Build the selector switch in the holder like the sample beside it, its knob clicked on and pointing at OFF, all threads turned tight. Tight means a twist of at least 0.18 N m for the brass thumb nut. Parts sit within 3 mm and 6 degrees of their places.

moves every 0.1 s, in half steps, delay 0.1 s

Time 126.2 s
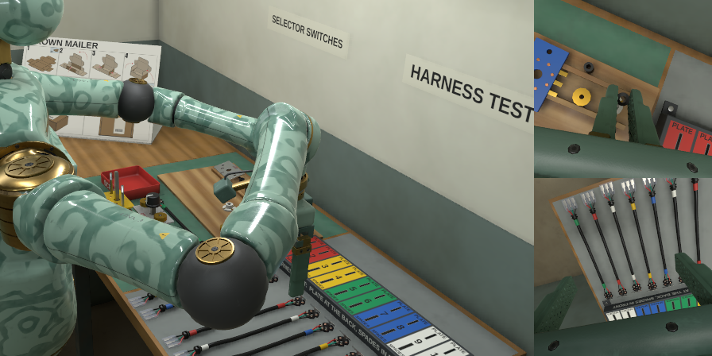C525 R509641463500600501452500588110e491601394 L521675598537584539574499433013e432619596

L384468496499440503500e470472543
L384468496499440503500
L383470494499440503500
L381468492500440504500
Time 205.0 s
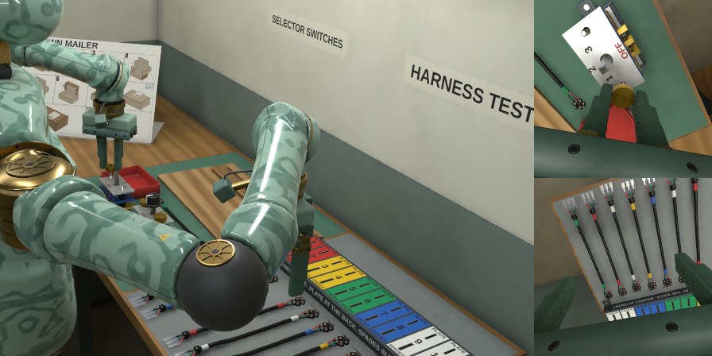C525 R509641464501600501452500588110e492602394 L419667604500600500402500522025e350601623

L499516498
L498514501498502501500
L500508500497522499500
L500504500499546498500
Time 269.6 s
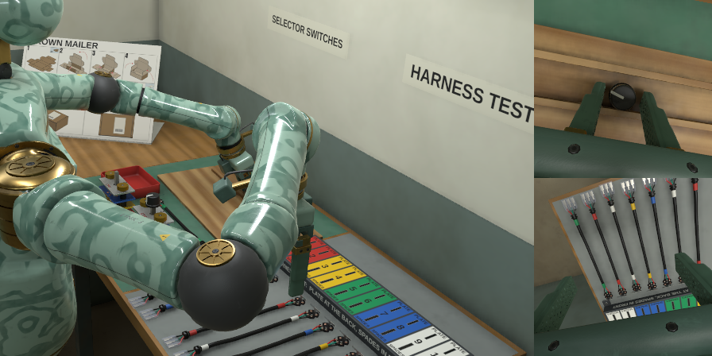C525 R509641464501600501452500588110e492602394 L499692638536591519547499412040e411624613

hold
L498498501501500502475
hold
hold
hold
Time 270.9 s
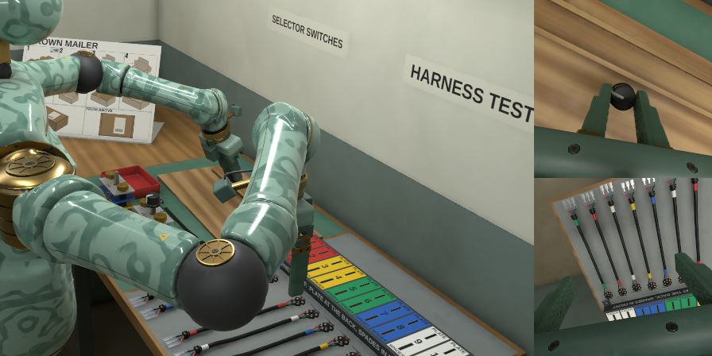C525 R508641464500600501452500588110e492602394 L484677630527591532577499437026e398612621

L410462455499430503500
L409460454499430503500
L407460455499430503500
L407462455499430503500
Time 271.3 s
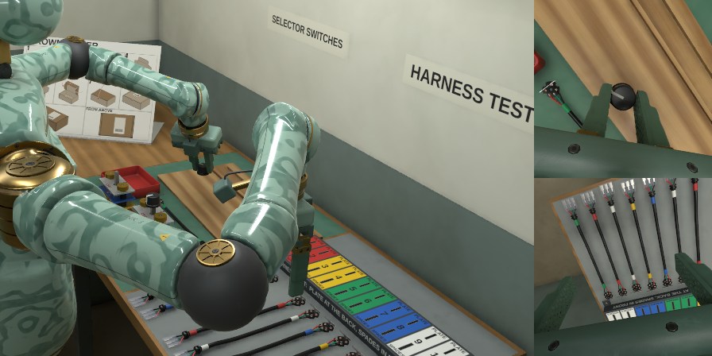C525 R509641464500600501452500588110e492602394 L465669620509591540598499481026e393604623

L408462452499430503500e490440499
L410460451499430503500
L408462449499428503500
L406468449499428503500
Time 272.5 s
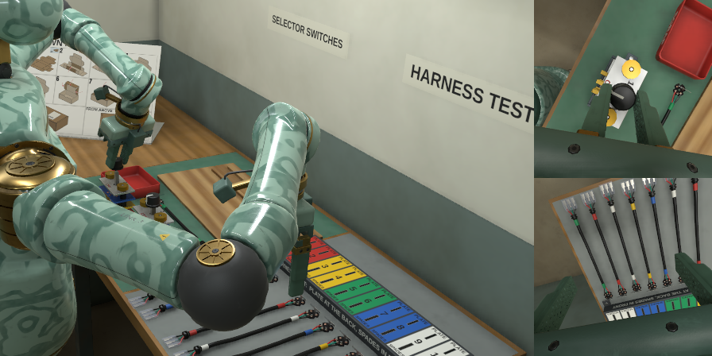C525 R509641464500600501452500588110e492602394 L423659596471592527566500575026e385585622

hold
L500508500
L500516500500502500500
L500520500
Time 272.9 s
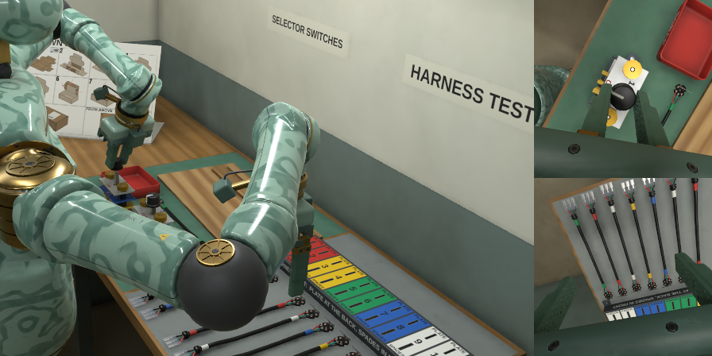C525 R509641464501600501452500588110e492602394 L423660596470592526566500575026e385586623

L500520500
L500518500
L500518500
L500518500
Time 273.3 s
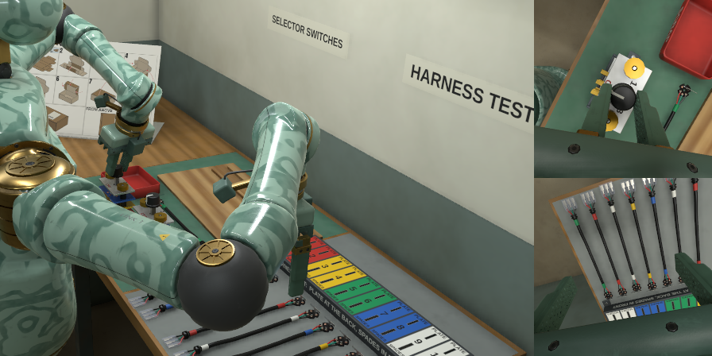C525 R508641464501600501452500588110e492602394 L423664596470592527567500574026e386588623

L500522500
L500522500
hold
L500512500
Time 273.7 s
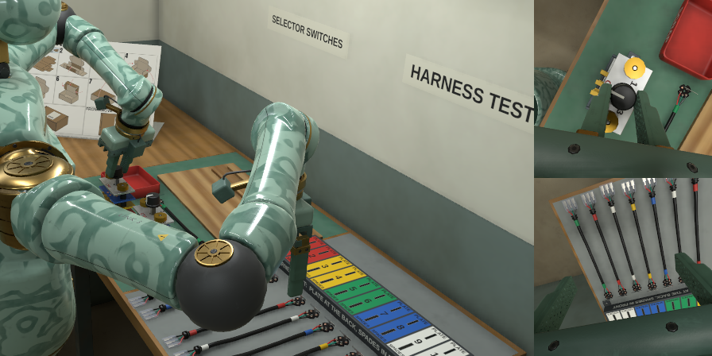C525 R508641463501600501452500588110e492602394 L423665596470591528567499574026e387588623

L498506501
L500504500
hold
hold
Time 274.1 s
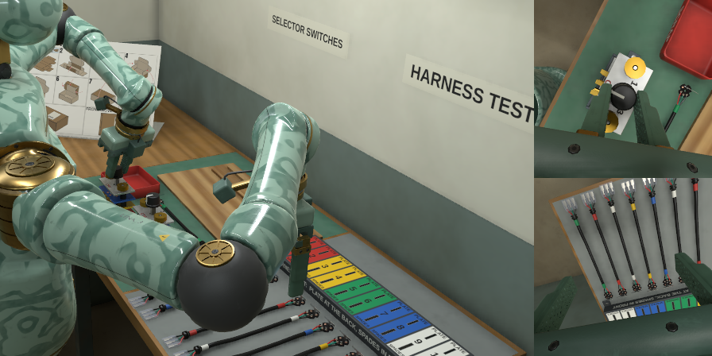C525 R508641463501600501452500588110e492602394 L423665596470592527567499574026e387589623

L500500500
L500496500
hold
hold
L500496500
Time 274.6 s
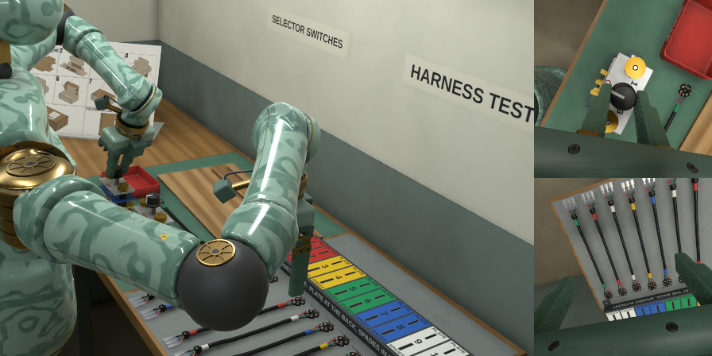C525 R509641464501600501452500588110e492602394 L423665596471592527567500574026e386589623

hold
L499500498
L499500498
hold
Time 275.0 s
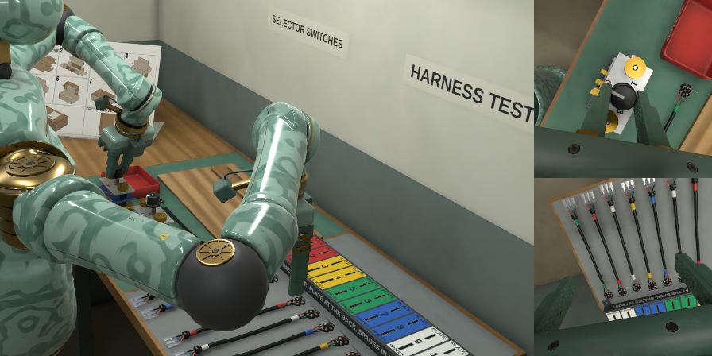C525 R509641463501600501452500588110e492602394 L423665596471592527567499574026e386589623

hold
L500498500500500500539
hold
hold
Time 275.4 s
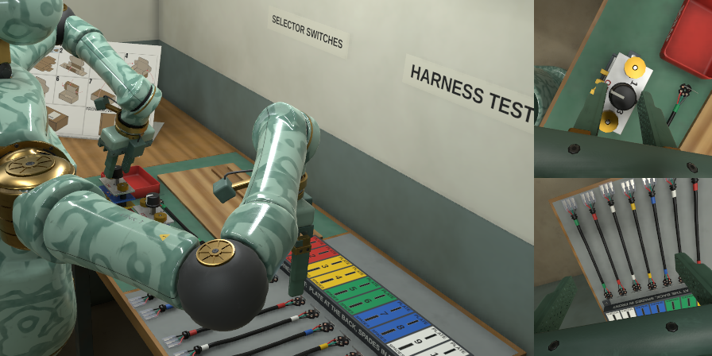C525 R509641464501600501452500588110e492602394 L423664596471592527567499574064e386588623

hold
hold
L498480501
L498456501
L489434509
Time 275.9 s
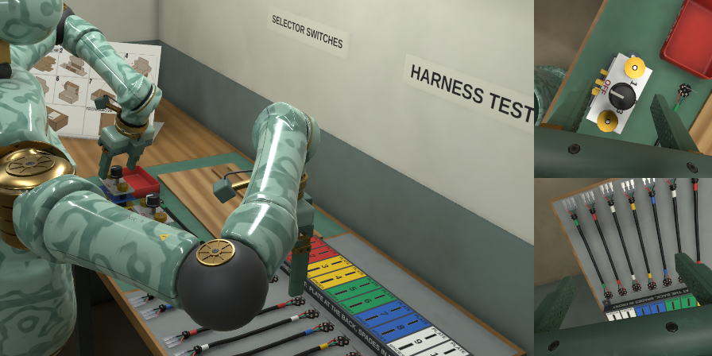C525 R509641464500600501452500588110e492602394 L423662596471592527567500574065e385586623

L479424523
L464428540
L453442553
L455458552
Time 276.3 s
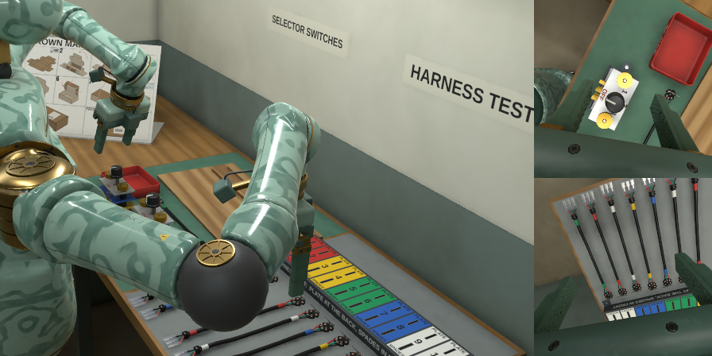C525 R509641463500600501452500588110e492602394 L418647602472592527567499574065e370581622

L465470541
L479482523
L492492510
hold
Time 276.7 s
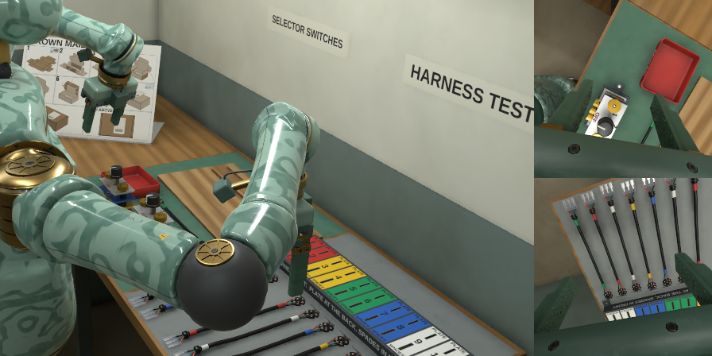C525 R508641464500600501452500588110e491602394 L412642609471592526567500574065e361583622

L498500501
hold
hold
hold
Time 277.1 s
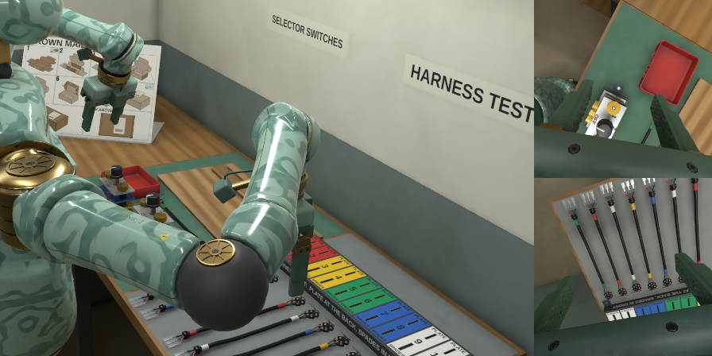C525 R509641464501600501452500588110e492602394 L412642609471592527567500574065e361583622

hold
hold
hold
hold
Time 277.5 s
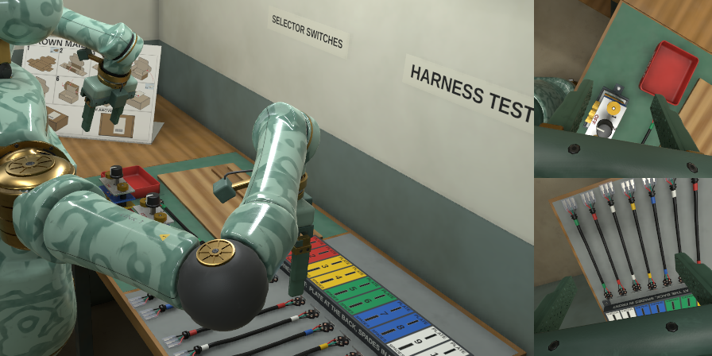C525 R509641464501600501452500588110e492602394 L412642609471592527567500574065e361583622

hold
hold
hold
hold
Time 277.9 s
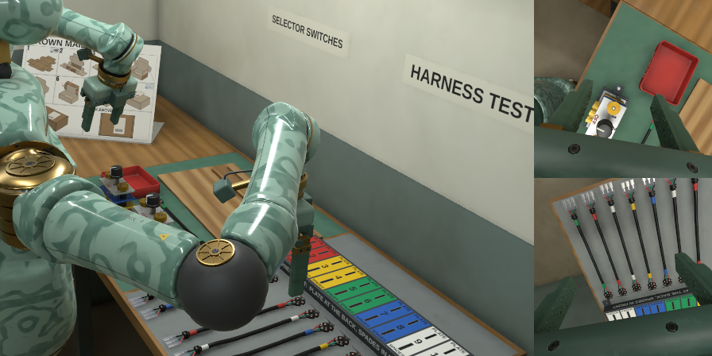C525 R509641464501600501452500588110e492602394 L412642609471592527567500574065e361583622

done
